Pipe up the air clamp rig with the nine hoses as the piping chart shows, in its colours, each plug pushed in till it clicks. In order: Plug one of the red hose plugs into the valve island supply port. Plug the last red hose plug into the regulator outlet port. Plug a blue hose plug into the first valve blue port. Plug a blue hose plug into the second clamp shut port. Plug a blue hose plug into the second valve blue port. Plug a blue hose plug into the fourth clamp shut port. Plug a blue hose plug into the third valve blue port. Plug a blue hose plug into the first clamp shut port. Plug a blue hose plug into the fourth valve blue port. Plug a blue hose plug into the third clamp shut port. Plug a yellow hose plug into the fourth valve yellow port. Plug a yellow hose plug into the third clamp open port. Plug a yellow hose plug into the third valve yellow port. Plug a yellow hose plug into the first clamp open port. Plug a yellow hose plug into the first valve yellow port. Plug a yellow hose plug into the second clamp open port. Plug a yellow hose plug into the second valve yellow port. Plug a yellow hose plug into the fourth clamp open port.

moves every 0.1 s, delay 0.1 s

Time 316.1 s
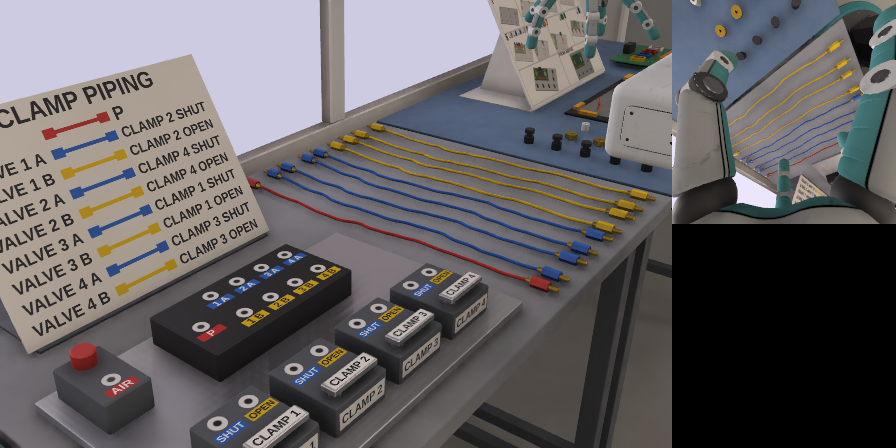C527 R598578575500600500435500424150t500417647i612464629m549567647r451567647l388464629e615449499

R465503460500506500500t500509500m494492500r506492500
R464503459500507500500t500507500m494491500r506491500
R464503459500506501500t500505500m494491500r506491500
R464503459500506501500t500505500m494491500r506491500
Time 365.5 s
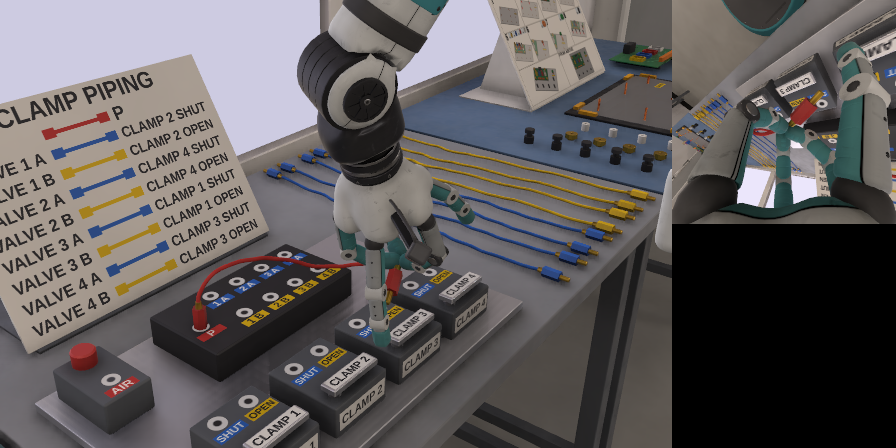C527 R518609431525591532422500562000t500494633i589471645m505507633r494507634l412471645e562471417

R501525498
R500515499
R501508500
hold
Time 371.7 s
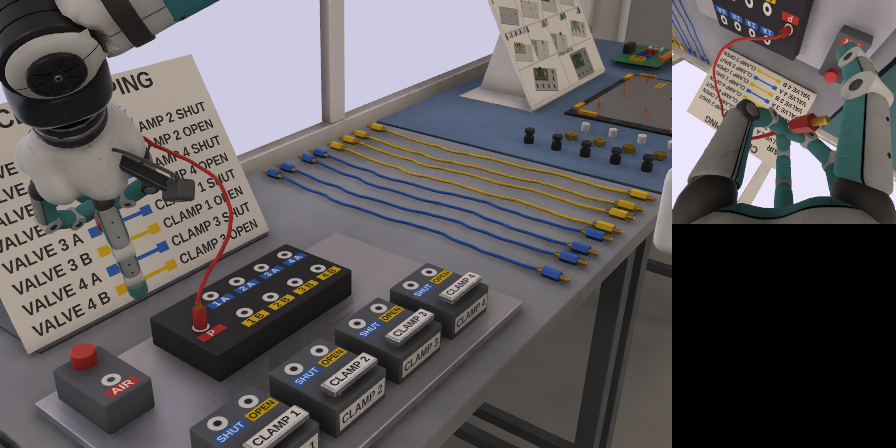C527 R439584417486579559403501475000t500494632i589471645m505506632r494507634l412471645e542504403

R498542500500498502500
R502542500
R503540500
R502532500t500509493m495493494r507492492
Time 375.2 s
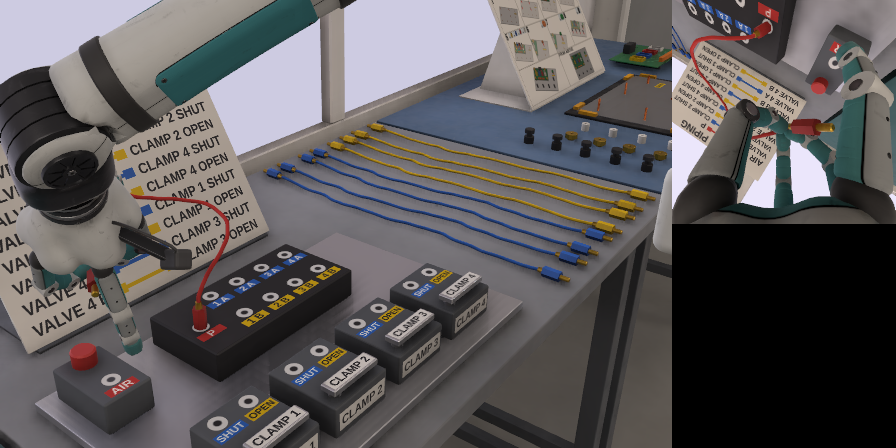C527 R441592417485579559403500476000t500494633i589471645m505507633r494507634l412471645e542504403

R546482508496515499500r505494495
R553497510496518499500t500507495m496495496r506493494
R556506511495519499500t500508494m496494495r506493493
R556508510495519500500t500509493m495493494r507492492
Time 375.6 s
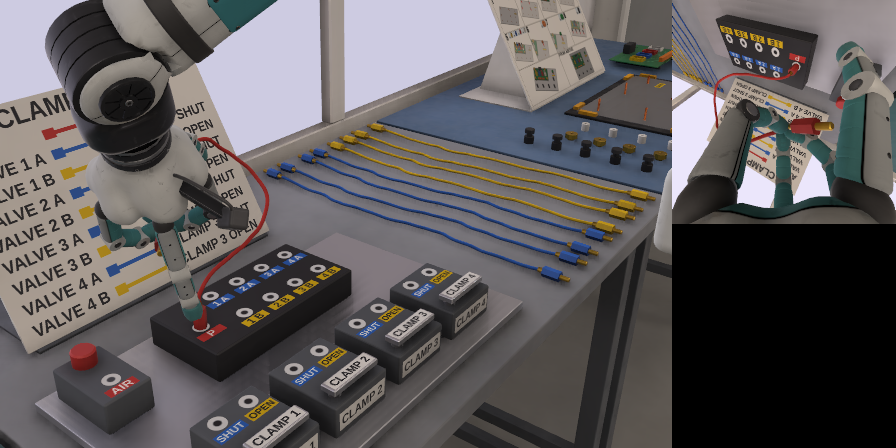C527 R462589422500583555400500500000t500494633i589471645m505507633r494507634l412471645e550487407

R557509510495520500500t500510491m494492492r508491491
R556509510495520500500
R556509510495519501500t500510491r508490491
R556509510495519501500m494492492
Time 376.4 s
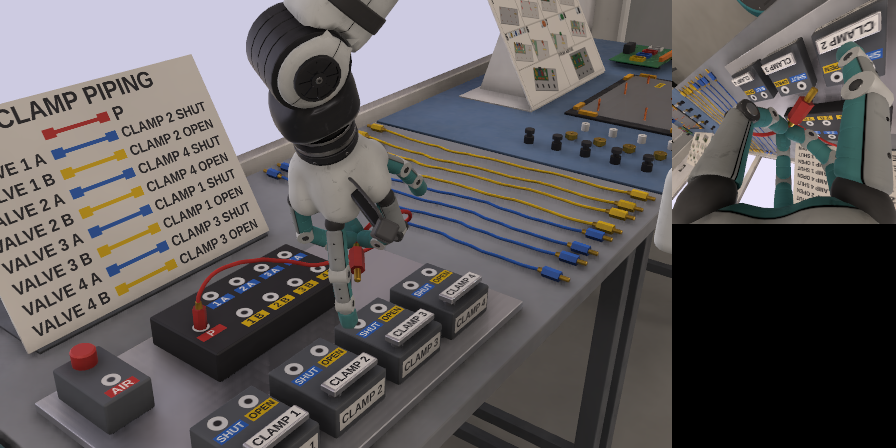C527 R511599430523590536416500555000t500494633i589471645m505506632r494507634l412471645e566468416

R529533504498510501500
R513539500499505500500
R504535498
R501525498
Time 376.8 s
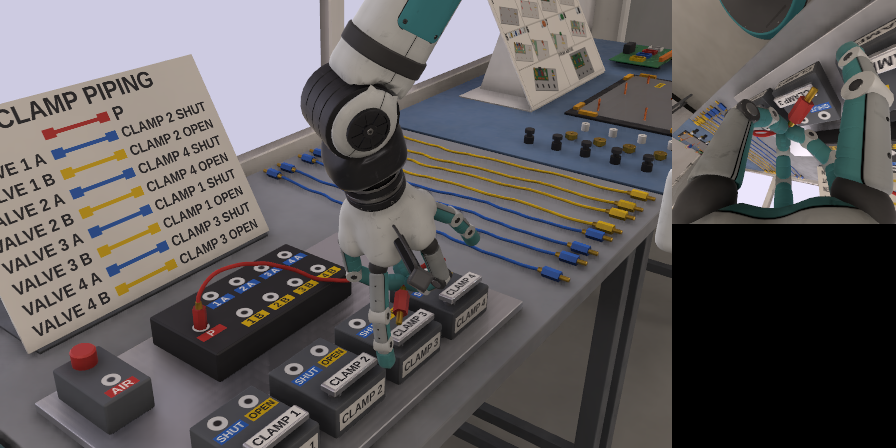C527 R518615430526591532422500562000t500494633i589471645m505506632r494507634l412471645e560473416

R500515499
R501508500
hold
R501500500
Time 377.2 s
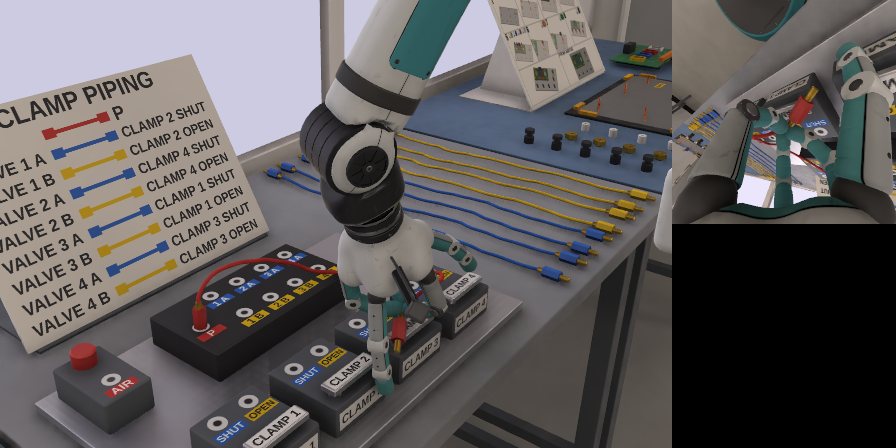C527 R518620430526591532422500562000t500494633i589471645m505506632r494507634l412471645e557476416

hold
hold
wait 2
R490503502500501501500
R480508504
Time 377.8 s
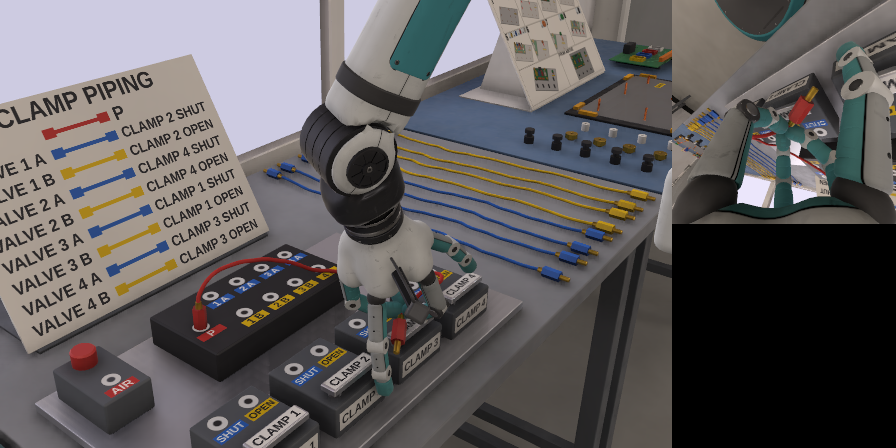C527 R516620430526591532422500563000t500494633i588469645m505506632r494507634l412471645e556478416

R483508502
R490505500
R494503500
R495501500
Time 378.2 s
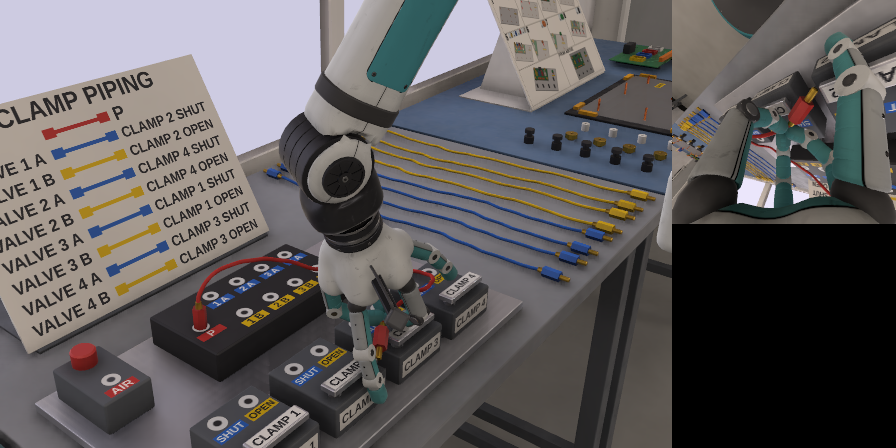C527 R513623430525592531421501561000t500494633i582459645m505506632r494507634l412471645e553480416

R495498498
R495494496
R496490495
R497488494
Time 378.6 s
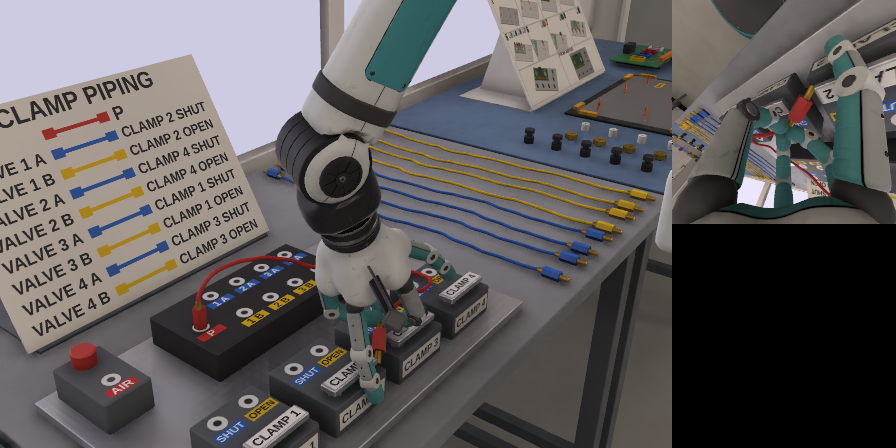C527 R512621428525591532421501561000t500494633i584462645m505506632r494507634l412471645e554480415

R497489493
R497490492
R498491491
R499492489
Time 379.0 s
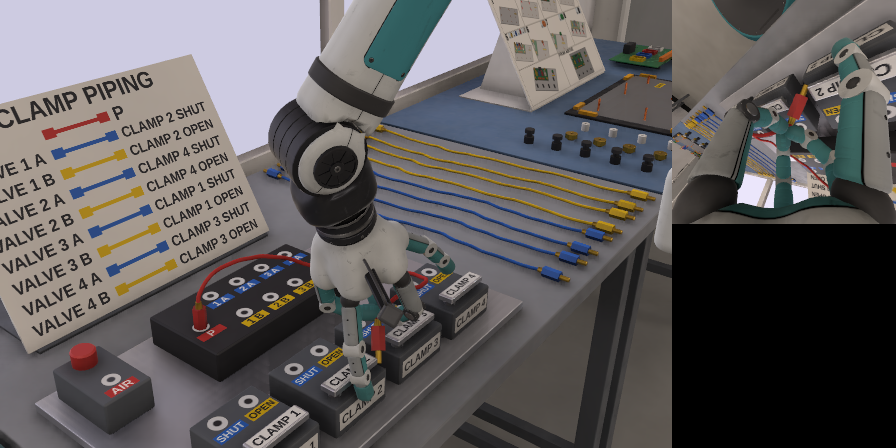C527 R511617425526591532421500562000t500494633i587468645m505506632r494507634l412471645e556478413

R499493489
R500495489t500509492m495493493r507492492
R500496489t500506496m497495496r505494495
R500497491t500505496m497496496r505495495
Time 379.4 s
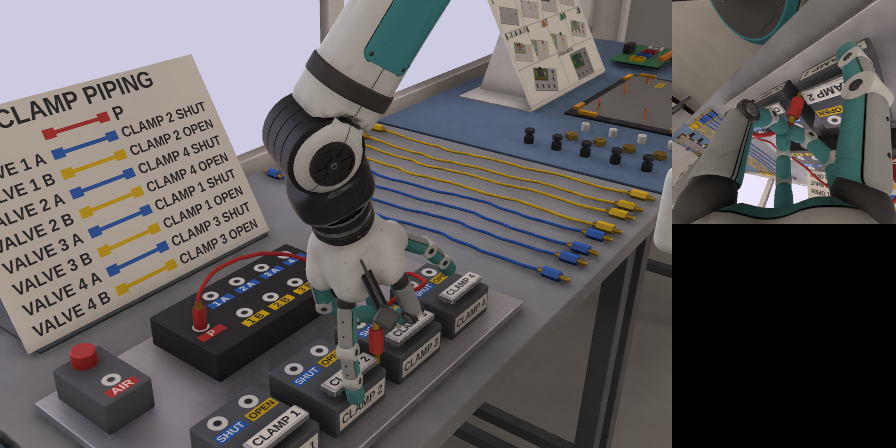C527 R511615420525591532422500563000t500494633i588471645m505507633r494507634l412471645e557477411

R504497499r505494495
R508496506t500506495m496494495r506493494
R506496506t500505496m497496496r505495495
Rt500506495m496495495r505494494
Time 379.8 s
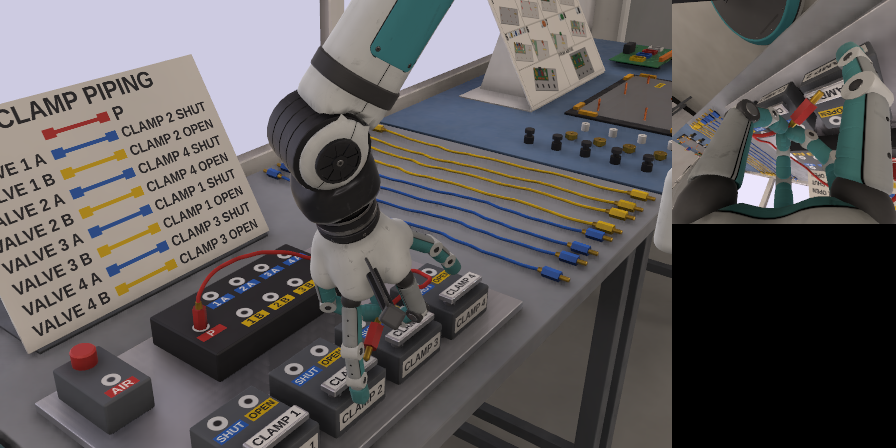C527 R512614420525591532422500563000t500494633i588471645m505507633r494507634l412471645e558476412

Rt500505496m497496496r505495495
hold
hold
Rm497495496
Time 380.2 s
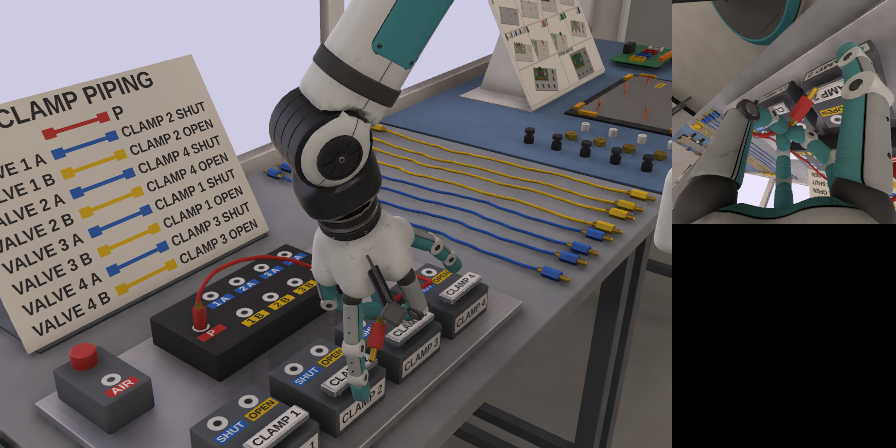C527 R512614420525591532422500563000t500494633i588471645m505507633r494507634l412471645e558476412

R502497500t500506495r505494495
R502488501r505494494
R501477501500499500500m496495495
R495470501500497500500r506494494
R487467500501494499500t500507494
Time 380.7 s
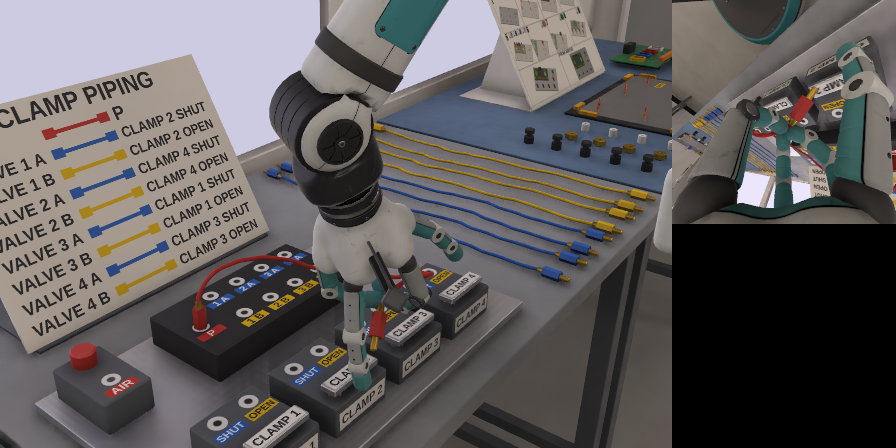C527 R512607421525591532421500562000t500494633i588471645m505507633r494507634l412471645e562471412

R474471499502490498500m496494495r506493494
R464476498503486498500
R456480498504483498500t500508493m495493494r507492493
R453482498505482498500r507492492
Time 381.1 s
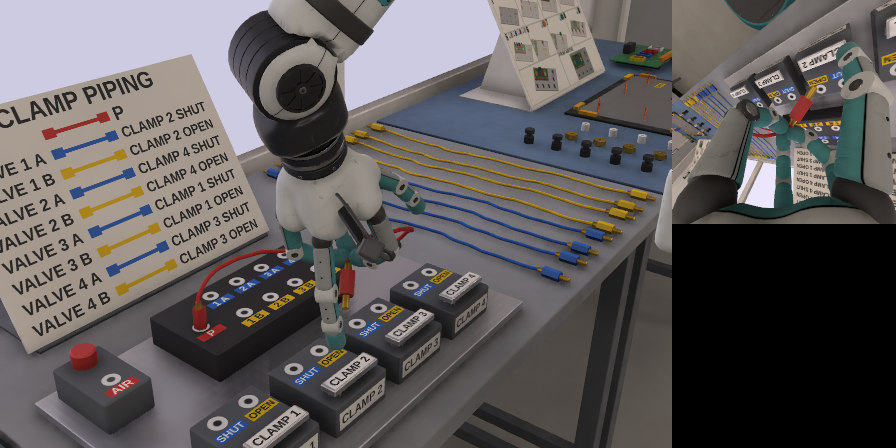C527 R498595420521590539412500547000t500494633i588471645m505507633r494507634l412471645e561473410

R451482497505481498500t500510492m494492493r508491492
R451482497505481499500t500511491m494491492r508490491
R452482498505481500500
R452482498505481500500
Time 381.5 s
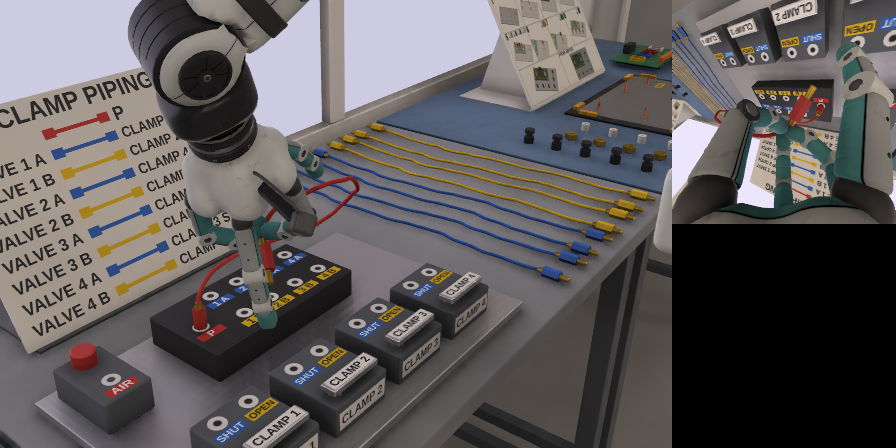C527 R476588419511586550402500520000t500494633i588471645m505506633r494507634l412471645e554482407

R451482497505481500500
R451483497505481501500
R451487497505481502500
R453495498505481502500
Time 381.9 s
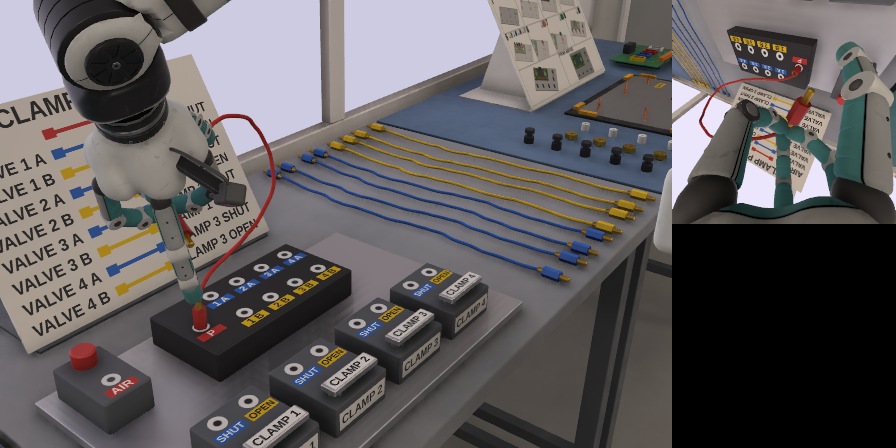C527 R453580418496582557400501492000t500494633i588471645m505506633r494507634l412471645e547492404

R463514498504485501500r508490490
R476531499502490501500
R489541500501495502500
R498542500501498502500
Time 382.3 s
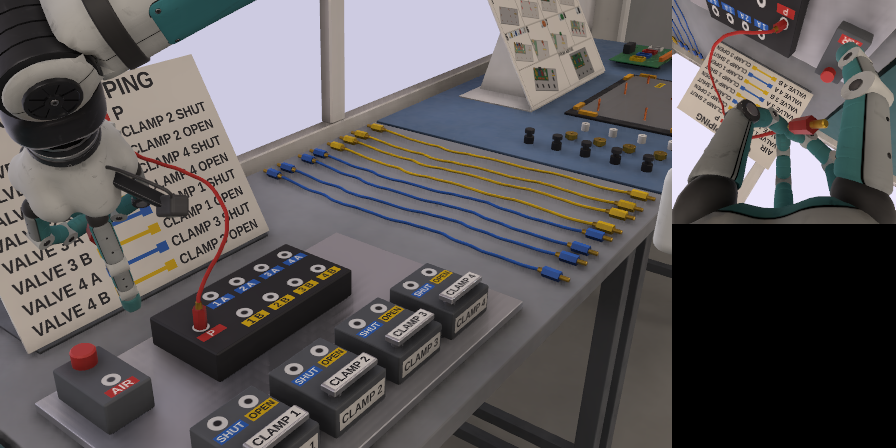C527 R437589417484579559404501473000t500494633i588471645m505506633r494507634l412471645e541506403

R502542500500499501500
R502540500t500509492m495493493r507492491
R502532501t500506495m496495495r506494494
R502522500t500505496m497496496r505495495
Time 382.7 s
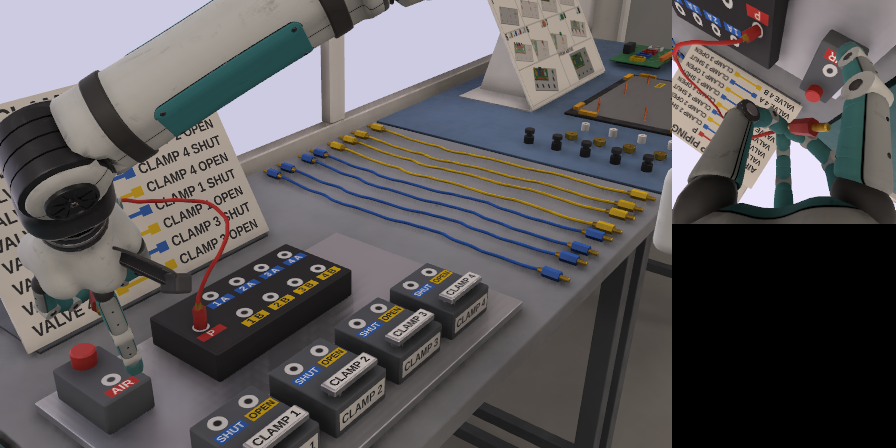C527 R437607417483579559404500472000t500494633i588471645m505506633r494507634l412471645e538516402

R502513500
R503508500
R502502500
hold
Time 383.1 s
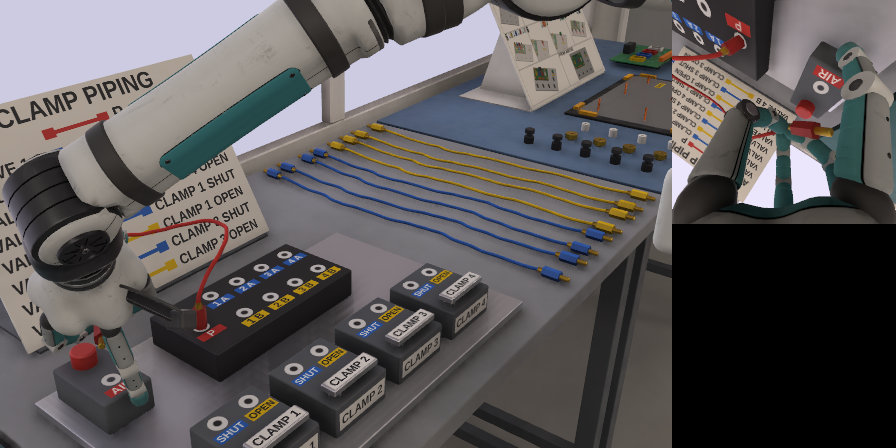C527 R437613417483579559404500472000t500494633i588471645m505507633r494507634l412471645e538519402

hold
hold
hold
hold
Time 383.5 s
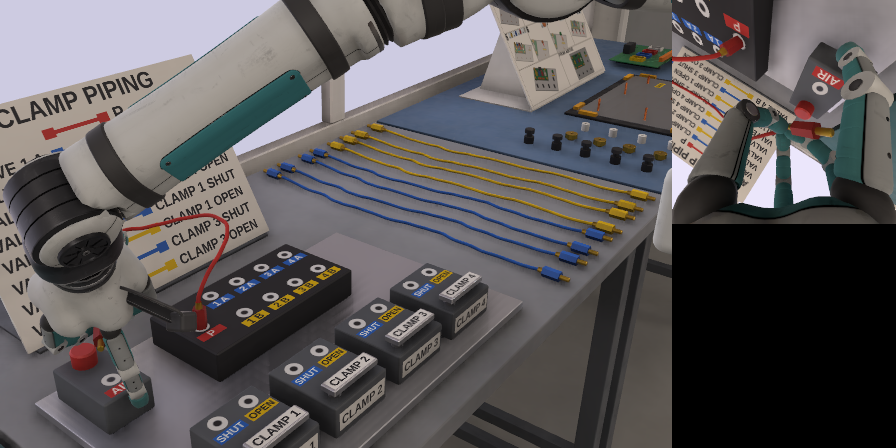C527 R437613417483579559404500472000t500494633i588471645m505507633r494507634l412471645e538519402

hold
hold
hold
hold
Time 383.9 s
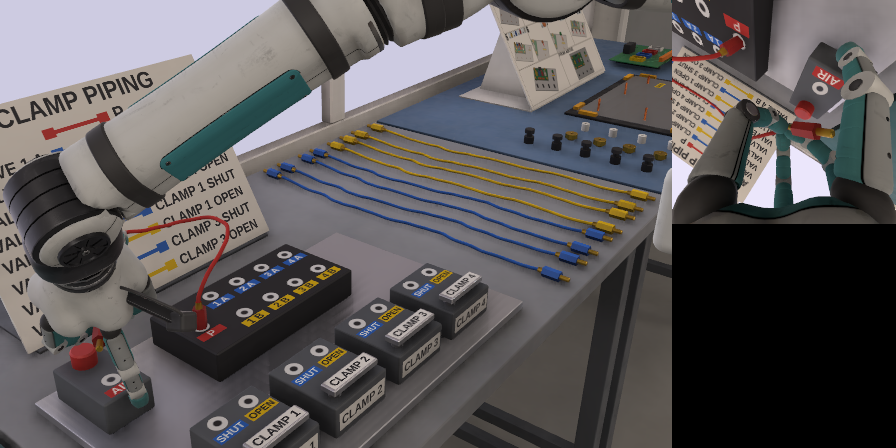C527 R437613417483579559404500472000t500494633i588471645m505507633r494507634l412471645e538519402

hold
hold
hold
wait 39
R506489499499503500500
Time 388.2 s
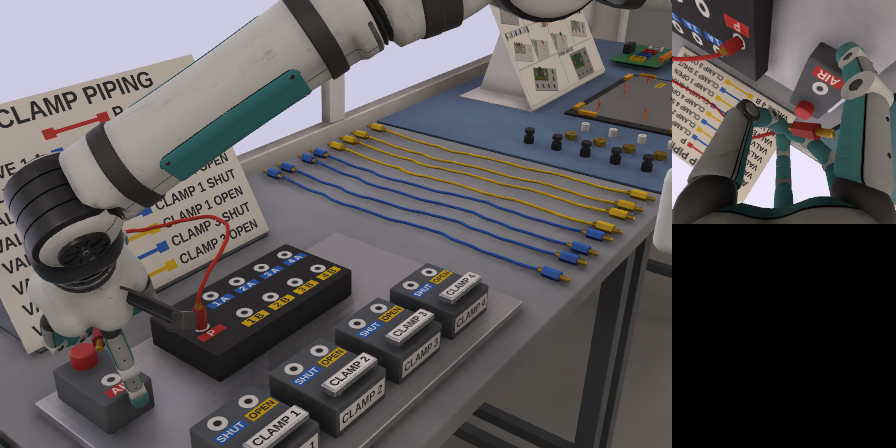C527 R437613417483579559404500472000t500494633i588471645m505507633r494507634l412471645e538519402

R511477497498506500500
R518465496496510499500
R527462497495515499500
R537469502495518500500
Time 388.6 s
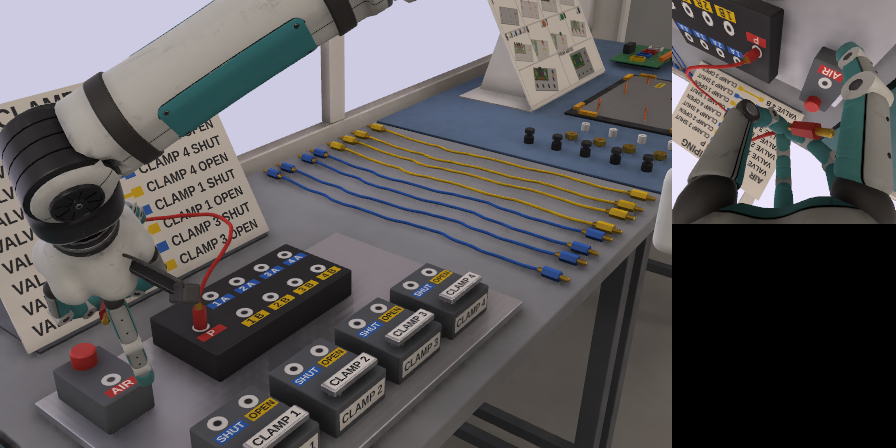C527 R445600415492582557401499487000t500494633i588471645m505507633r494507634l412471645e541507403

R547481506495520499500t500507495m496494495r506493494
R551491510496521499500t500508494m496494494r507493493
R552497512496521500500t500509493m495493494r507492492
R553500512496521500500t500510492m494492493r508491491
